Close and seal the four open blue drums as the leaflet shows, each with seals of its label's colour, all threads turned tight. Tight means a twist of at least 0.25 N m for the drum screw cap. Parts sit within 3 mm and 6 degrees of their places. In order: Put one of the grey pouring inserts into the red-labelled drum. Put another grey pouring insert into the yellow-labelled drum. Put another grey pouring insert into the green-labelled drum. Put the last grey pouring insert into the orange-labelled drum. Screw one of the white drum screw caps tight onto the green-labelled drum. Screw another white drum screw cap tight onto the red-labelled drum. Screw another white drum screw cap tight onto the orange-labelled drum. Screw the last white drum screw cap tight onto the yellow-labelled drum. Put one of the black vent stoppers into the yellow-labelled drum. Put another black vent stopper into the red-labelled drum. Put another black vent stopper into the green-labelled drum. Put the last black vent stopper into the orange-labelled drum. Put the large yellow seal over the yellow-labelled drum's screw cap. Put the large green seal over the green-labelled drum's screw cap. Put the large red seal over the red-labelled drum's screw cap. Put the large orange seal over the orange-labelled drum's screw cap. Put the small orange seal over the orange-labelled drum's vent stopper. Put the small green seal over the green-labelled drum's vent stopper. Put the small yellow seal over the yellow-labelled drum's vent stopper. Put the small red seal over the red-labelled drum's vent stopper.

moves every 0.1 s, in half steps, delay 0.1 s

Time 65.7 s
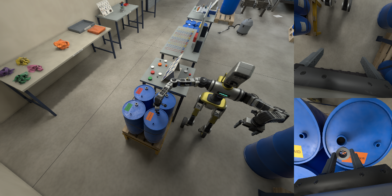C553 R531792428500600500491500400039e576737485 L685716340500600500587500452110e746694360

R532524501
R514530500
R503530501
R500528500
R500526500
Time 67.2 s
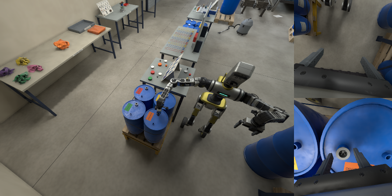C553 R537804428500600500491500400060e577740487 L685716340500600500587500452110e746694360

R501482502
R501452502
R515438516500500500510
R538448540
R555468560
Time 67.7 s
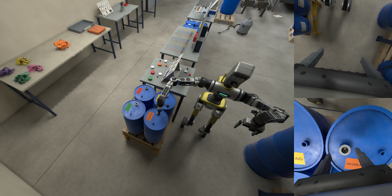C553 R539795430500600500491500400070e577738490 L685716340500600500588500452110e746694360

R566486569
R571498573
R572502575
R572502575
R572500575
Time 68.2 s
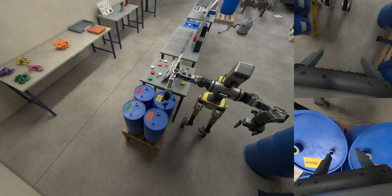C553 R559792451499600500491500400070e586727517 L685716340500600500587500452110e746694360

R567500571
R560502564
R544502546
R521500522
hold
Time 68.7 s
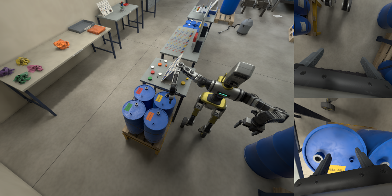C553 R572792464500600500491500400070e597718530 L685716340500600500587500452110e746694360

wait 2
R500500500
hold
R499500503
hold
R501500502
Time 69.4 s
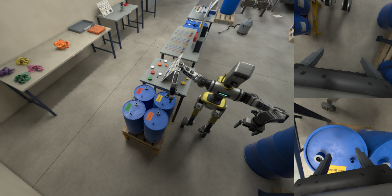C553 R572792465500600500491500400070e597718530 L685716340500600500587500452110e746694360

hold
hold
B499500500
B496500500
B491500500
B484500501
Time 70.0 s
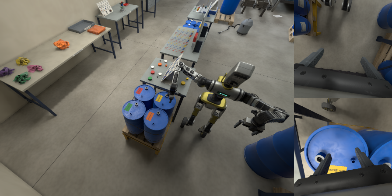C553 R573792466500600500491500400070e598718531 L686716341500600500587500452110e747694361

B477500501
B470500502
B464500502
B459500502
B454500502
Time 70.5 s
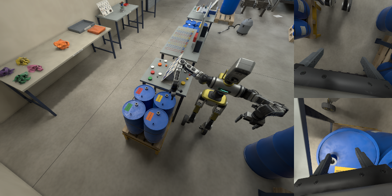C553 R580792478500600500492500400070e604718541 L693716354500600500588500452110e753694372

B449500503
B444500504
B439500504
B436500503
B433499503
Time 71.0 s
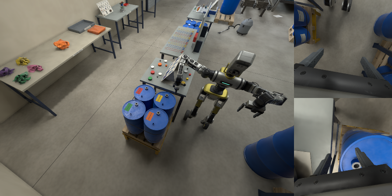C553 R594792503500600500493500400070e616718565 L709716380500600500588500453110e768694398

B431499504
B428500504
B427500504
B426500504
B427500504
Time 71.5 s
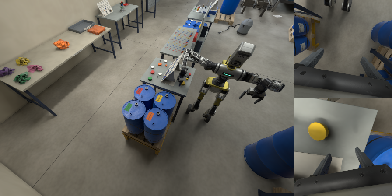C553 R614792538500600500494500400070e636718604 L731716417500600500589500455110e791694439

B427500504
R500500500 B428499504
B430499504
B433500504
B436500504
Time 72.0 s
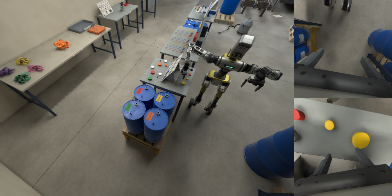C553 R631792571500600500496500400070e653718637 L749716451500600500590500456110e810694474

B439500503
B443500503
B447500503
B452500503
B458500502
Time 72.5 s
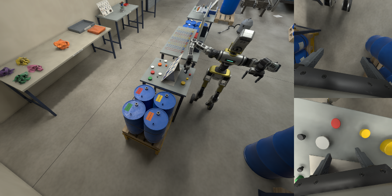C553 R644792596500600500497500400070e665718662 L764716478500600500590500457110e824694502

B464500502
B470500502
B476500501
B482500501
B489500501
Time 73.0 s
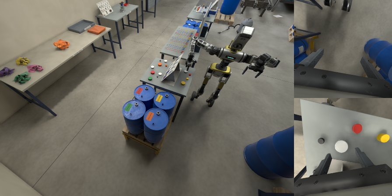C553 R651792609500600500498500400070e671718676 L772716492500600500590500457110e831694516

hold
hold
hold
hold
hold
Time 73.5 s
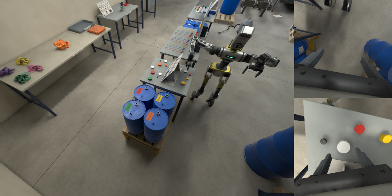C553 R651792610500600500498500400070e672718676 L772716492500600500591500458110e832694517

R498514497
R497528495
R498536497
R499540498
R500548500
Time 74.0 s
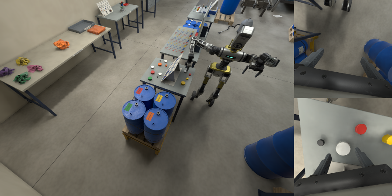C553 R651799609500600500498500400070e670719674 L772716493500600500591500458110e832694517

R500552500
R500540500
R500524500
R500510500
hold
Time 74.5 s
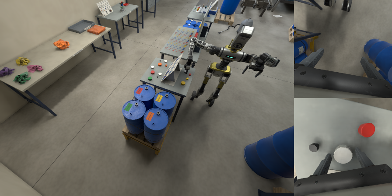C553 R651808609500600500498500400070e667721671 L772716493500600500591500458110e832694517

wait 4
R501500497
hold
hold
hold
R500498500500500500466
hold
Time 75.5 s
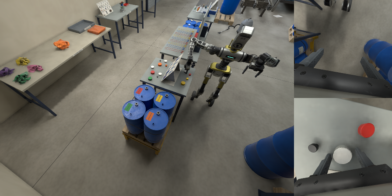C553 R651808609500600500498500400070e667721671 L772716493500600500591500458110e832694517

hold
hold
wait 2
R500470500
R500440500
R501426502500498500500
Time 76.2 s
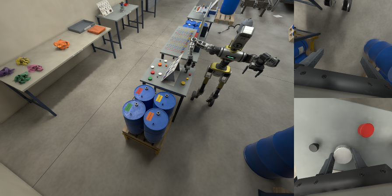C553 R651803609500600500498500400049e669719673 L772716493500600500591500458110e832694517

R501430502500496500500
R500456500e508500509
Re501506502
R500500500
hold
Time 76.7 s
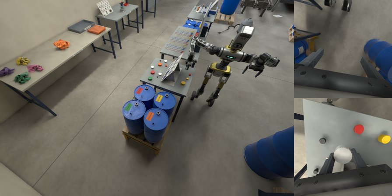C553 R651792609500600500499500400049e671719676 L772716493500600500591500458110e832694517

hold
B503500500
B507500500
B511500500
B515500500
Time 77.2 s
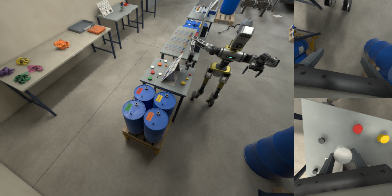C553 R650792607500600500499500400049e670719673 L771716490500600500591500458110e831694514

B520500500
B524500500
B529500500
B533500500
B537500500
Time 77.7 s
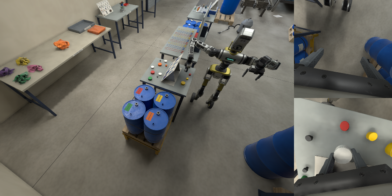C553 R644792594500600500499500400049e664719661 L765716478500600500591500458110e825694502

B540500499
B544500499
B548500500
B551500500
B555500500
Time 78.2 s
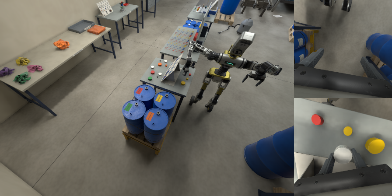C553 R634792572500600500499500400049e654719639 L755716456500600500590500457110e814694480

B558500500
B561500500
B563500499
B565500499
B567500500
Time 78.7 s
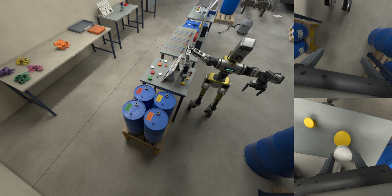C553 R621792546500600500499500400049e643719615 L742716429500600500590500457110e803694456

B570500500
B572500500
B573500499
B574500499
B575500500
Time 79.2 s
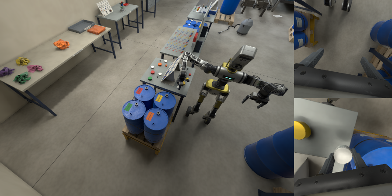C553 R603792508500600500499500400049e623719574 L723716391500600500590500457110e783694414

B576500500
B576500500
B576500499
B576500499
B575500500
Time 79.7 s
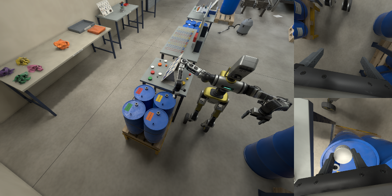C553 R585792471500600500499500400049e606719537 L705716353500600500590500457110e765694377

B574500500
R500500500 B574500500
B573500499
B571500500
B569500500
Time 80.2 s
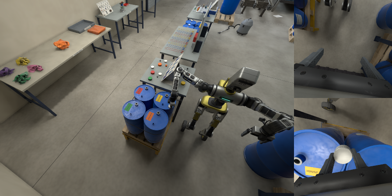C553 R568792435500600500499500400049e589719501 L688716318500600500590500457110e748694341

B567500500
B565500499
B563500499
B560500500
B557500500
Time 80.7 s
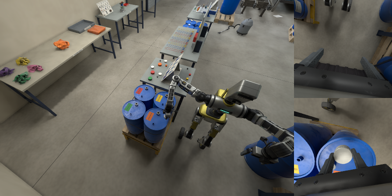C553 R554792406500600500498500400049e577719476 L674716289500600500590500457110e736694316

B553500500
B550500500
B547500500
B544500499
B540500499
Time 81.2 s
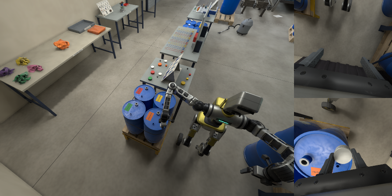C553 R541792380500600500498500400049e562719446 L661716262500600500590500457110e721694286

B535500500
B531500500
B527500500
B523500500
B518500500
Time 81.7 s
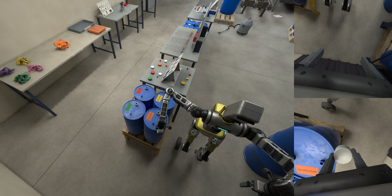C553 R534792365500600500498500400049e555719432 L654716248500600500590500457110e714694271

B514500500
B510500500
B505500500
hold
hold
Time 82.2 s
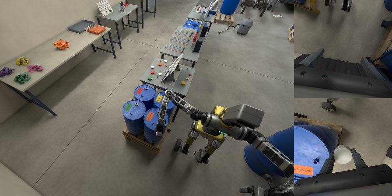C553 R532792361500600500498500400049e553719428 L652716243500600500590500457110e712694267

hold
hold
hold
B502500498
B505500496
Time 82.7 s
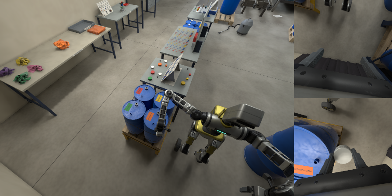C553 R533792361500600500498500400049e553719428 L652716244500600500590500456110e712694267

B510500492
B514500489
B518500486
B521500483
B525499480
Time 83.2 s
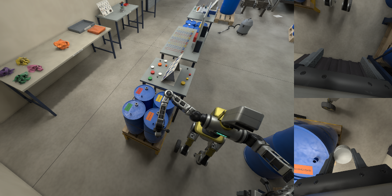C553 R529792360500600500494500400049e553719426 L643716237500600500588500453110e704694258

B529499477
L497500499 B532499474
R500500500 B536499471
B539499468
B543499465
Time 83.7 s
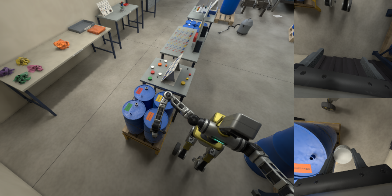C553 R521792359500600500485500401049e551719422 L624716226500600500583500445110e689694243

B546498462
B549498460
R498502501 B552498458
B555498456
B558498453
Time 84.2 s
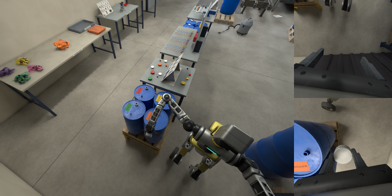C553 R507792357500600500469500405049e547718415 L586716209500600500573500432110e650694214

B560497451
L498500501 B562497449
B565497448
B567497446
R500500500 B569496444
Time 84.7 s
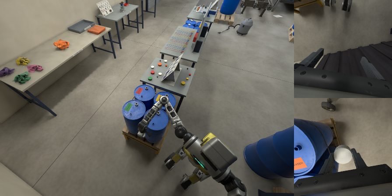C553 R492792358500600500453500412049e542718409 L545716199500600500560500420110e614694195

B570496443
B572496442
B573496440
B574496439
B575496439
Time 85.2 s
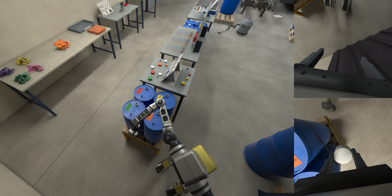C553 R474792364500600500435500424049e533718402 L490716197500600500542500409110e557694178

B576496439
B576496438
B576495438
R501500502 L499500503 B577495438
B577496438
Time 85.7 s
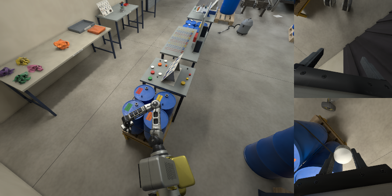C553 R454792375500600500418500443049e521718396 L428716209500600500517500401110e482694174

B576496438
B575496438
B575496439
B574496440
B573496441
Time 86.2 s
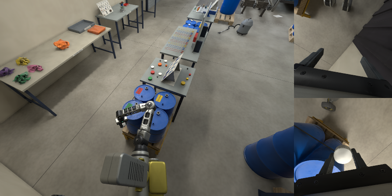C553 R440792388500600500407500464049e509718394 L376716233500600500494500400110e420694187

B571496442
B570496443
B568496444
L500500500 B567497446
B565497448
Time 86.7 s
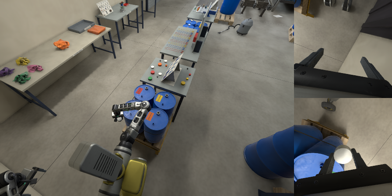C553 R430792403500600500402500482049e501718395 L338716262500600500475500403110e377694206

R500500500 B562497450
B559497451
B557498453
B555498456
B552498459
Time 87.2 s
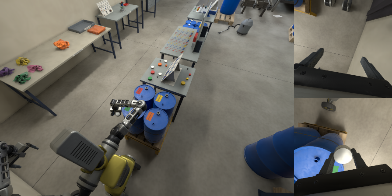C553 R423792419500600500400500502049e490718397 L305716300500600500456500410110e328694240

R500500500 B548498461
B545499463
B542499465
L501500497 B539499468
B535499472
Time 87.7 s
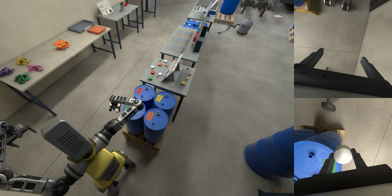C553 R421792430500600500401500516049e484718400 L287716328500600500444500417110e302694266

R500500500 B532499475
B528499477
B524500480
B520500483
R499498498 B517500487
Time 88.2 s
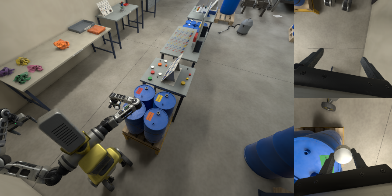C553 R420792437500600500403500524049e480718402 L278716346500600500438500422110e288694283

L499500498 B513500490
B509500493
B505500496
hold
hold
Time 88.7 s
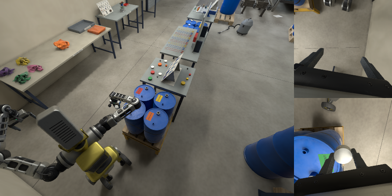C553 R419792439500600500403500526049e479719403 L276716352500600500436500423110e284694288

R525500510500498500500
R552500519500494500500
R574500526500490500500
R586500533500490500500
R591500534500490500500
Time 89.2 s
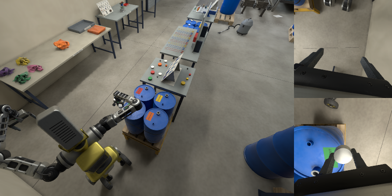C553 R433792444500600500402500520049e482715396 L276716351500600500436500423110e284694288

R593500533502490499500e515494469
R593498533502488499500e513500475
R594498535500488500500e510502482
R591500534500490500500
R590506532502490499500
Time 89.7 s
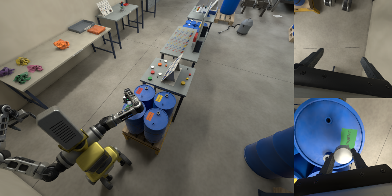C553 R459792453499600500401499510049e485714390 L276716351500600500436500423110e284694288

R579516530502490499500
R563526524500490500500
R538532514
R513532506501498497500
R501532502
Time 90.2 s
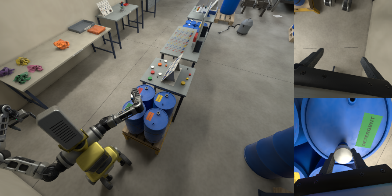C553 R472798458500600500400500504049e485717392 L276716351500600500436500423110e284694288

R500532500
R500526500
R499518498
R500510500
hold
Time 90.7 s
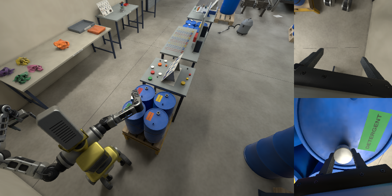C553 R472804458500600500400500504049e484718394 L276716351500600500436500423110e284694288

hold
hold
R502504499500548500500e500500500
R502504499500596500500
R500504500500618500500e498498504
R500504500500620500500
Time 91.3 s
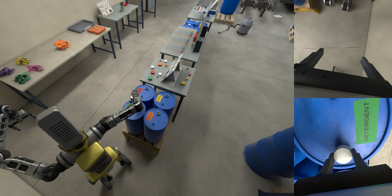C553 R472804458500600500411500546049e484717394 L276716351500600500436500423110e284694288

R500504500500620500500
R500504500500620500500
R500504500500620500500
R500504500500620500500e496494505
R500504500500620500500
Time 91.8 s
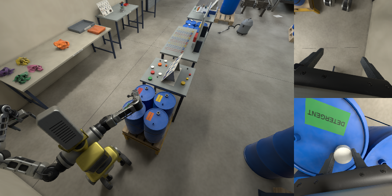C553 R472804458500600500512500599049e482714396 L276716351500600500436500423110e284694288

R500504500500620500500
R500504500500620500500
R500504500500620500500e494492506
R500504500500620500500
R500504500500620500500
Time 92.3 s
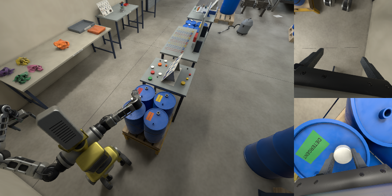C553 R472804458500600500594500534049e480712398 L276716351500600500436500423110e284694288

R500504500500620500500
R500504500499620498500e493492507
R500504500499620498500
R502504499500620500500
R502504499500620500500
